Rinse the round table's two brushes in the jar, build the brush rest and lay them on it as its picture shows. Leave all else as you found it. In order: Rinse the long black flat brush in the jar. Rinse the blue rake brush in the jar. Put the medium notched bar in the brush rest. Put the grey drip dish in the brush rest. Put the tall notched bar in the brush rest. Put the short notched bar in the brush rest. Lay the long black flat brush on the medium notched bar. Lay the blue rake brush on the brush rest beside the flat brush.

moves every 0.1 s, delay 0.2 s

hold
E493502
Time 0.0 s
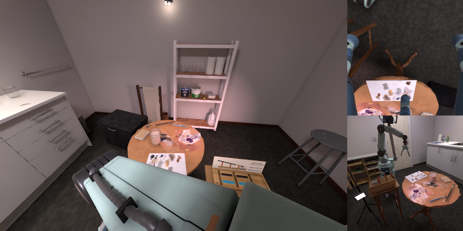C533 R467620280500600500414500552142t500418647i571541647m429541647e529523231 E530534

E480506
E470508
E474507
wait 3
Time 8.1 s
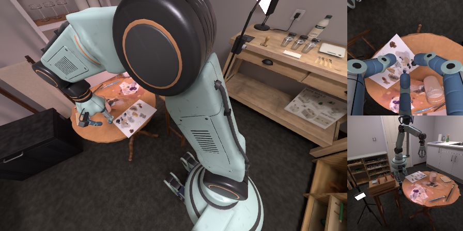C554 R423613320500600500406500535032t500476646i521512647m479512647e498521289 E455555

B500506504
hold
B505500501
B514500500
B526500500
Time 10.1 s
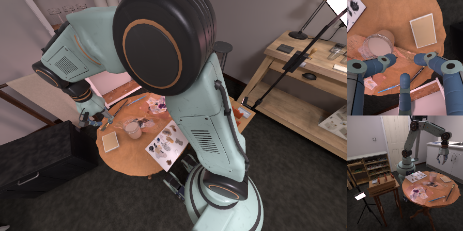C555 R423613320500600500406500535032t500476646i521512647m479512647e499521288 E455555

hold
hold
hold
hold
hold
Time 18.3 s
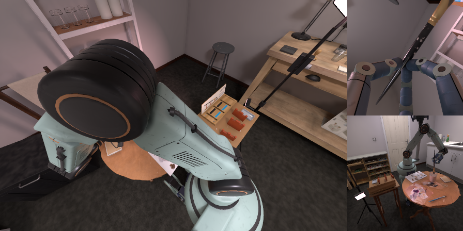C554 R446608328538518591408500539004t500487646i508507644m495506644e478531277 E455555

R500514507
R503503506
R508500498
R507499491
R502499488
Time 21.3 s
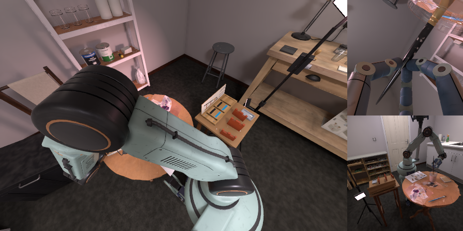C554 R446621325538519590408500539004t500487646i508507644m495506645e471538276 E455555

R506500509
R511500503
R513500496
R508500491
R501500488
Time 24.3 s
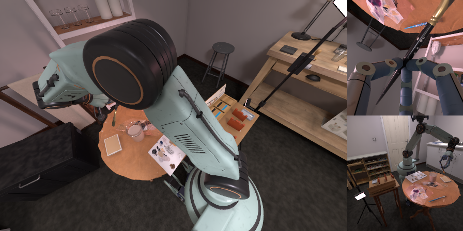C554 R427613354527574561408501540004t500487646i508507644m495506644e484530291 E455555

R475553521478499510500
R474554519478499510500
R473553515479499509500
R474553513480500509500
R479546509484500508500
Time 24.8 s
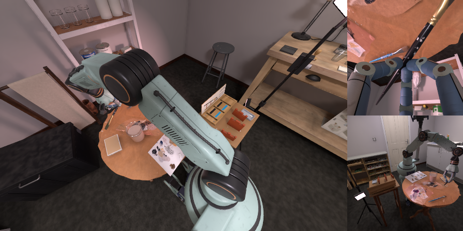C554 R413641365512596526408501539004t500487646i508507644m495506644e474549307 E455555

R485538505488500506500
R492527502
R498518500
R500509499500499501500
hold
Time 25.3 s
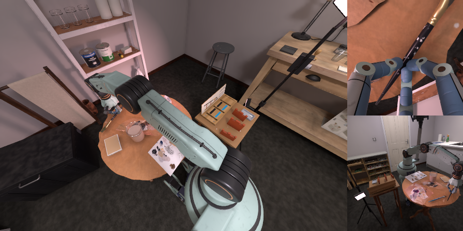C554 R402663369501600500408501539004t500487646i508507644m495506644e468574319 E455555

hold
hold
Rt500507497i495495497m505494496
R500499500t500500499i501499499m498498499
Rt500493501i509503502m489503502
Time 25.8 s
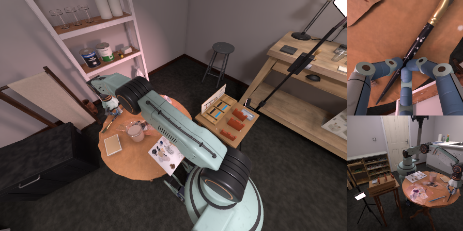C554 R402665368500600500408500538004t500487646i508507644m495506645e468574319 E455555

Rt500491501i511504502m486505502
Rt500492501m487506502
Rm493504501
Rt500499500
hold
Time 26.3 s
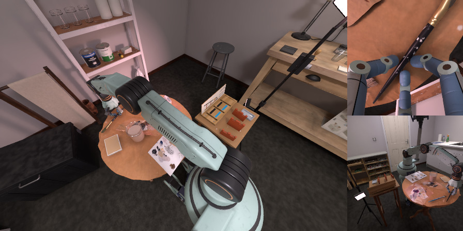C554 R402665369500600500408500538024t500479647i517510646m483510646e468574319 E455555

hold
hold
R514488510500506500500t500498500i502501500m499501500
R529476521500513500500
R539472528500517500500
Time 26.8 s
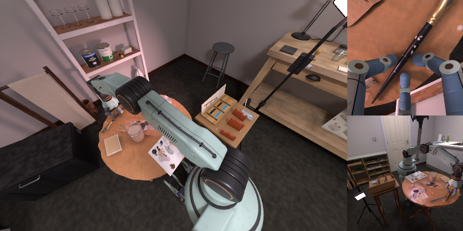C554 R402665368500600500408500538028t500478647i519511646m481511647e468574319 E455555

R543477531499519500500
R544479532499519500500
R544480532500519500500
R541485529500518499500
R535492525500515499500
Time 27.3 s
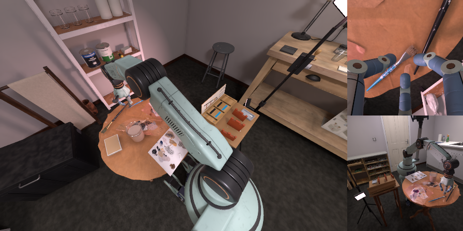C554 R423652383499600500424500565031t500476647i521512646m480512647e480560325 E455555

R520497515500509500500
R507499505
hold
hold
R494519504
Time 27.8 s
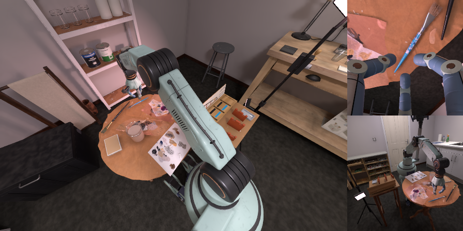C554 R438648393499600500440500580031t500476647i521512646m480512647e487556329 E455555

R490536508
R492536507500500499500
R497526503
R500519500
R501515498
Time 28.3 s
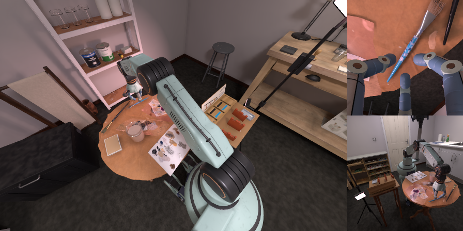C554 R435659396500600499440501580031t500476647i521512646m480512647e484566332 E455555

R500508499
hold
Rt500505500i496498500m504498500
hold
Rt500505500m504497500
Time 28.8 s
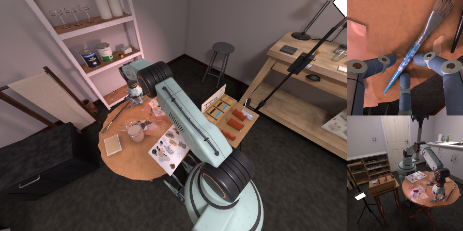C554 R435665396500600500440500580031t500476647i521512646m480512646e483569333 E455555

Rt500505500i496498500m504497500
Rt500505500i496498500m504497500
Rt500505500m504498500
Rt500505500i496498500m504498500
Rt500505500i496498500m504498500
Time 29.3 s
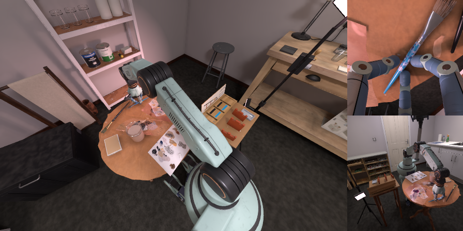C554 R435665396500600500440500580019t500483647i515509646m485509647e483569333 E455555

Rt500505500i496498500m504497500
Rt500501500i496497500m505497500
Ri496497500m505497500
Ri496497500m505497499
Rt500500499i495496499m506496499
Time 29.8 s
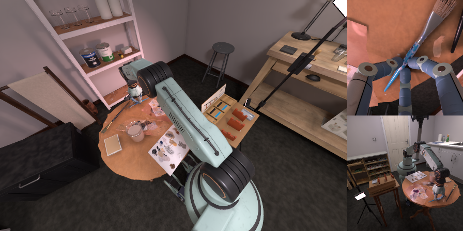C554 R435665396500600500440500580009t500487647i511507647m490506647e483569333 E455555

Ri495496499
Rt500505498i496497497m504497497
R500503499500500500500t500509497i493496495m507496495
Ri493496495m507496495
hold
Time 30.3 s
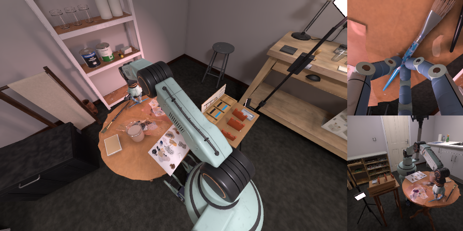C554 R435665396500600500440500580004t500485647i507504647m494504647e483569333 E455555

R500502500
hold
hold
R500490499501500499500
R501476495503499498500
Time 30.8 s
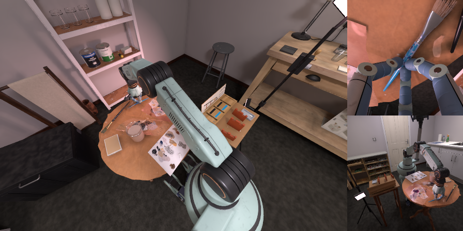C554 R435665396500600500440500580002t500488647i507505646m494504646e483569333 E455555

R505462483508495493500
R509454470514492487500
R509451464517491485500
R508451462517490484500
R507454461516490484500
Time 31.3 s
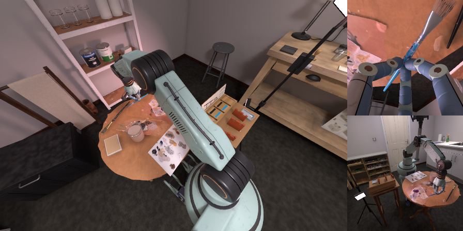C554 R437651389510599512435497576002t500488647i507505646m494504646e484553323 E455555

R506455459516491484500
R506455457517491484500
R505457456517491485500
R505463454517491485500
R506469452517492486500
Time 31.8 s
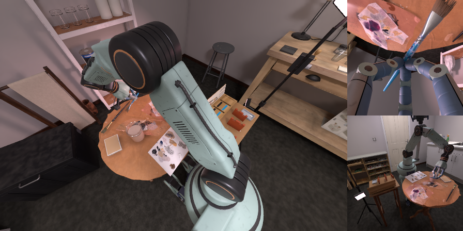C554 R442625368531583546421496561002t500488647i507505646m494504646e487532300 E455555

R506479451517492488500
R507489451517492490500
R507495452517492491500
R507497455516493491500
R504498473509496495500
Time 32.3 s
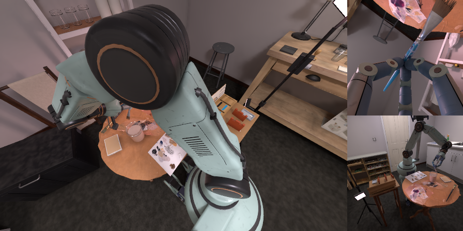C554 R445610343538555574411499546002t500488647i507505646m494504646e490524285 E455555

R501499491503499498500
R501500500
hold
hold
hold
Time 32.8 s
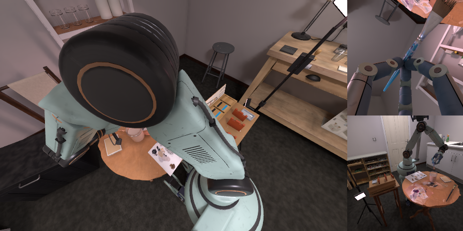C554 R447609330536540584408500539002t500488647i507505646m494504646e487524279 E455555

R500514500
R500528500
R499534500
R500533499
R500533499
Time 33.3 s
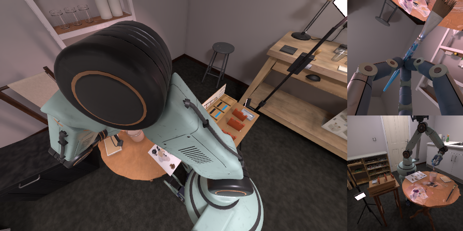C554 R447615330536540584408500539002t500488647i507505646m494504646e484527279 E455555

R500530500
R499519503
R499506505
R505500501
R511499494
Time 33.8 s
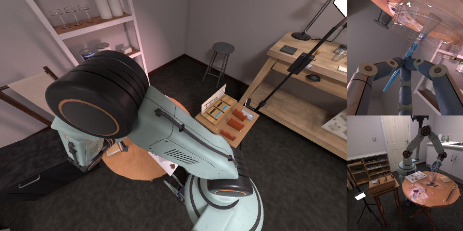C554 R447631331536540584408500540002t500488647i507505646m494504646e475535280 E455555

R507500491
R499500493499500500500
R491500498
R486500503
R488500507
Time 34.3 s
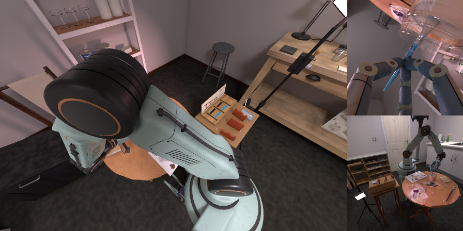C554 R449631329536541584408500539002t500488647i507505646m494504646e475534280 E455555

R492500509
R501500507
R509500502
R514500497
R513500493
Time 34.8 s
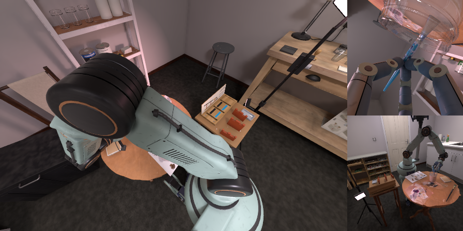C554 R445631332536541584408500540002t500488647i507505646m494504646e474536281 E455555

R507500492
R499500493
R491500497
R486500503
R488500507
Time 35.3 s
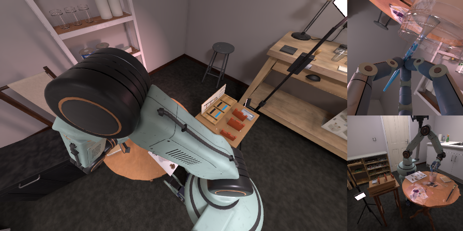C554 R449631329536541584408500539002t500488647i507505646m494504646e476534280 E455555

R492500509
R501500507
R509500502
R514500497
R513500493
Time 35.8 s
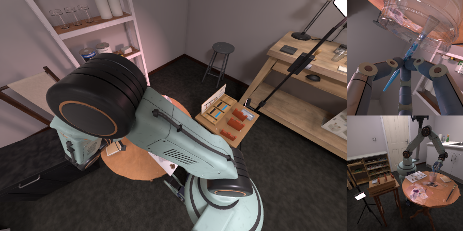C554 R445631332536541584408500540002t500488647i507505646m494504646e474536281 E455555

R507500492
R499500493
R491500497
R486500502
R487500507
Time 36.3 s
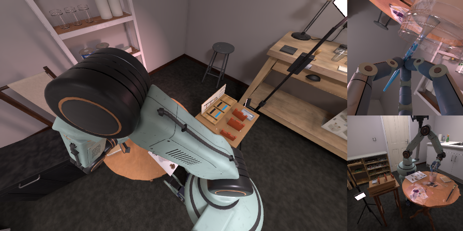C554 R449631329536541584408500539002t500488647i507505646m494504646e476534280 E455555

R492500509
R501500507
R509500502
R514500497
R514500493
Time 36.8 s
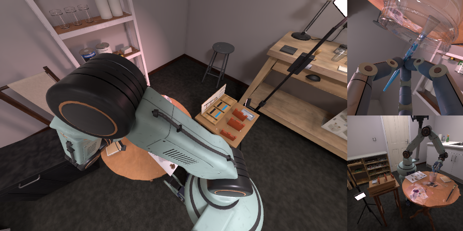C554 R445631332536541584408500540002t500488647i507505646m494504646e474536281 E455555

R507500492
R499500493
R491500498
R486500503
R487500507
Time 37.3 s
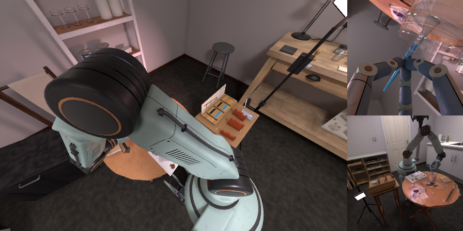C554 R449631329536541584408500539002t500488647i507505646m494504646e476534280 E455555

R492500509
R501500506
R509500502
R514500497
R514500493
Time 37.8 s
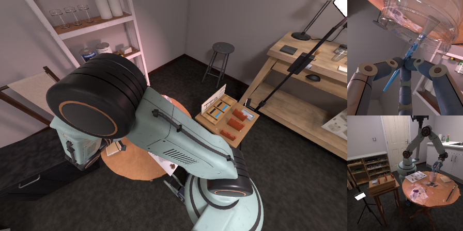C554 R445631332536541584408500540002t500488647i507505646m494504646e474536281 E455555

R507500492
R499500493
R491500497
R486500503
R487500507
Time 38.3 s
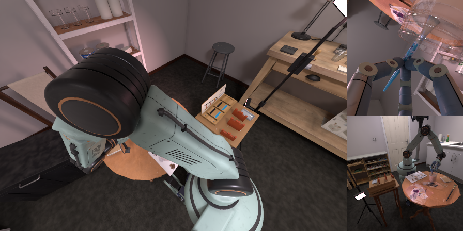C554 R449631329536541584408500539002t500488647i507505646m494504646e476534280 E455555

R492498509
R501488504
R509477498
R509470497
R504468500
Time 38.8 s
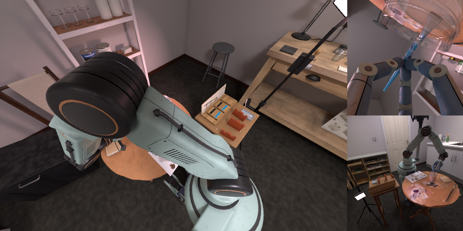C554 R445629331536541584408500540002t500488647i507505646m494504646e475535280 E455555

R502467503
R501468503
R501480502
hold
hold
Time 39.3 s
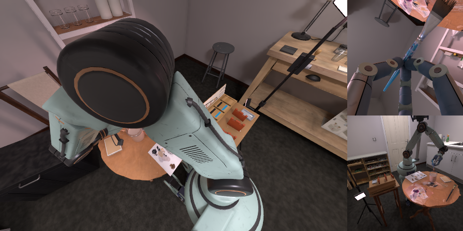C554 R448611331536541584408500539002t500488647i507505646m494504646e487525280 E455555

hold
R496502522493504504500
R493504544486508507500
R492506553483509509500
R492510552482509510500
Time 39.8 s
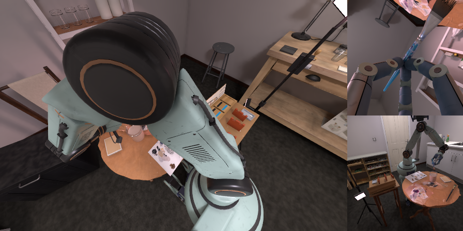C554 R447610335537545581409500542002t500488647i507505646m494504646e488524282 E455555

R493520550482509512500
R494531550482509515500
R494539550482509516500
R494544548482510517500
R493547545482510517500
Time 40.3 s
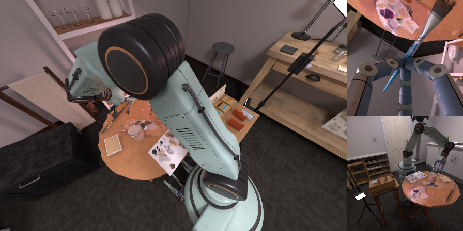C554 R443620362536576553419498558002t500488647i507505646m494504646e488530296 E455555

R492549543482510517500
R491550541482510517500
R491550538482509517500
R492545531485508514500
R493539522489506511500
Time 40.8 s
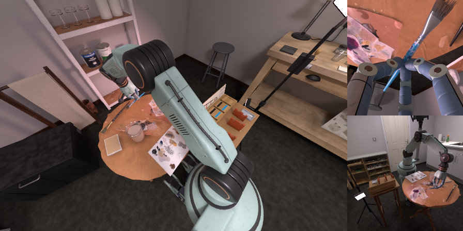C554 R438646386516597518433497574002t500488647i507505646m494504646e484549319 E455555

R495529510494503507500
R498519502
R500510499
R500504499
R500501499
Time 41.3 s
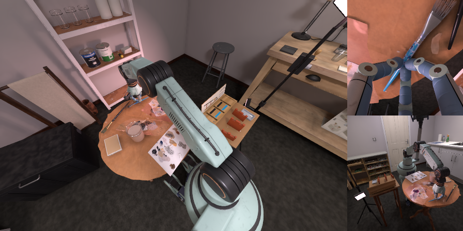C554 R435664396500600500440500580002t500488647i507505646m494504646e484568333 E455555

hold
hold
hold
Rt500505497i496496497m504496496
Rt500499499i502500499m497500499
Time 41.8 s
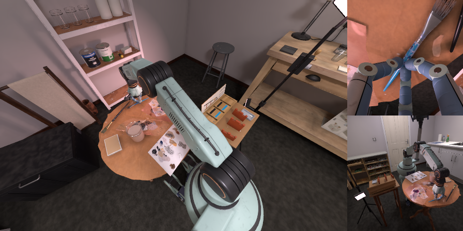C554 R435665396500600500440500580002t500488647i507505646m494504646e484568333 E455555

Rt500492499i510505500m490505500
Rt500491500i512506501m487507501
Rt500492500i511506501
Ri506503501
Rt500499500
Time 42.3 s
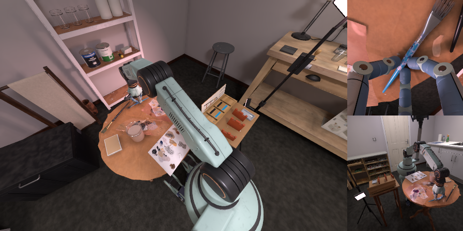C554 R435665396500600500440500580016t500482646i513508646m487508646e484568333 E455555

Rm499500500
hold
hold
R500481500
R500462500
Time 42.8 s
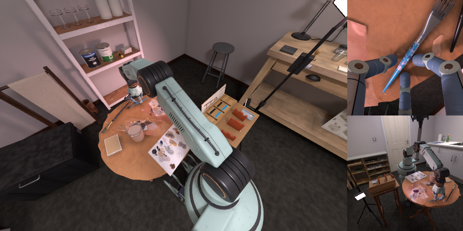C554 R435665396500600500440500580028t500478647i519511647m481511647e484568333 E455555

R501455500
R503457500t500496500i504502500m497502500
R510460499500502499500
R522464496500505499500m497502500
R539476494500510500500
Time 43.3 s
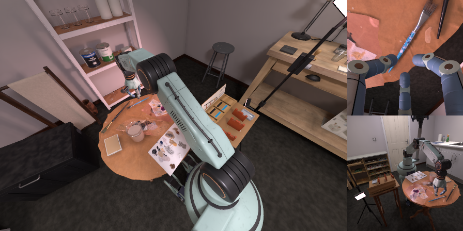C554 R435647396500600500440499580029t500477647i519511647m480511647e486560330 E455555

R554488492500514500500
R560496491499515500500
R560499490499515500500
R560500490499515500500
R560500491500515499500
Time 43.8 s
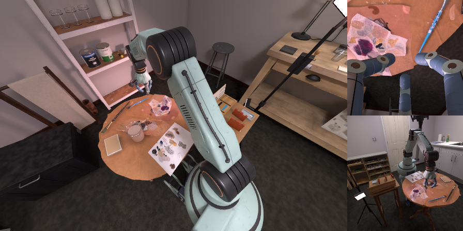C554 R458636392500600501457499590036t500474647i523513647m478513647e499540323 E455555

R560500491500515499500
R560500491500515499500
R561499491499515499500
R559499490499514500500
R559500490500514499500
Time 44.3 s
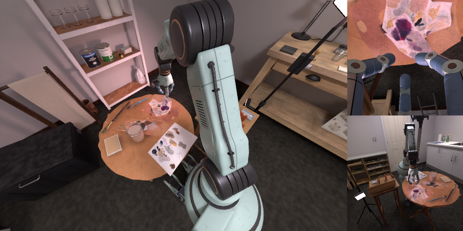C554 R491636386500600501485499599036t500474647i523513647m478513647e513527316 E455555

R559500491500515499500
R560500491500515499500
R560500491500515499500
R560500490499515499500
R560500491499514499500
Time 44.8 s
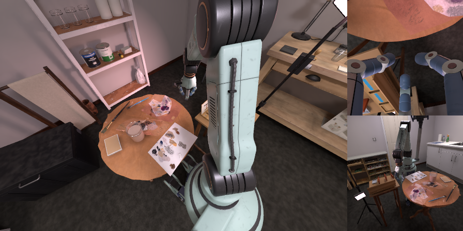C554 R524636380499600501513499599036t500474647i523513647m478513647e525521311 E455555

R560500491500514499500
R560500490500515499500
R559500491500515499500
R560500491500515499500
R560500491500515499500
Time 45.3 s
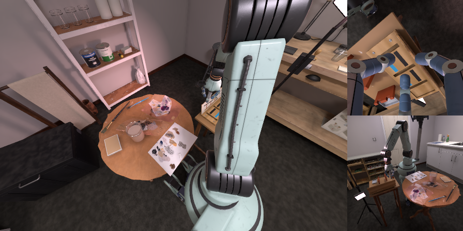C554 R557636375500600500541500591036t500474647i523513647m478513647e535520311 E455555

R560500491500515499500
R560500491500514499500
R561501490500515500500
R560504490500516500500
R556510491499515499500
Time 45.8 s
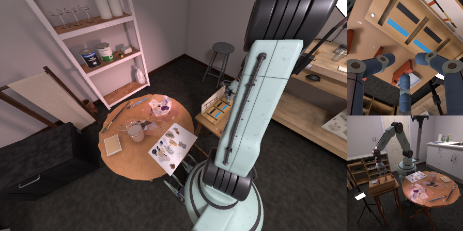C554 R590636369500600501564500576036t500474647i523513647m478513647e549522314 E455555

R537529495499509499500
R517545498500503499500
R505533500
R500512500
hold
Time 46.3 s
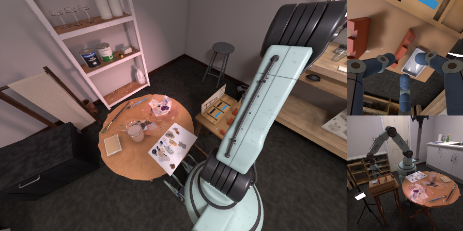C554 R614648365499600500579501561036t500474647i523513647m478513647e565531320 E455555

hold
R501513497
R502527495
R502531496
R500527498
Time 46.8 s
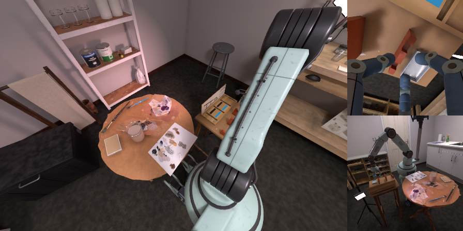C554 R614653365500600500579500562036t500474647i523513647m478513647e567533322 E455555

R499516499
hold
hold
Rt500506500i494497500m506497500
Rt500512500i489494500m511494500
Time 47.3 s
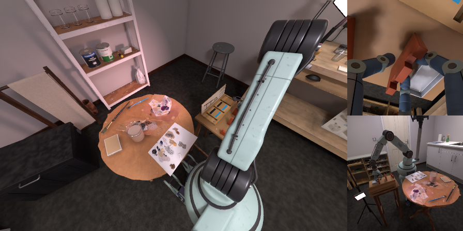C554 R614664363500600500579500562036t500474647i523513647m478513647e570538326 E455555

Rt500512500i489494500m511494500
Rt500503499i496498498m504498498
Rt500509495i487492492m512492492
Rt500518489i478486484m522486484
Rt500524486i474484481m526484481
